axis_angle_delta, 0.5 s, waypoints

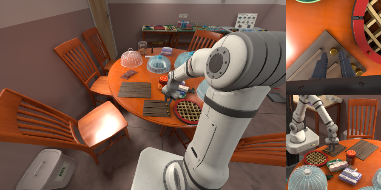R 480 112 47, 0 0 -100, -46 -89 0, 23. Camera 1 171 597, 66 18 -73, 26 -96 0

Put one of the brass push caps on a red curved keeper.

position: 0.0 0.0 -2.5; rotation: 0.44 0.29 -0.85 0.3
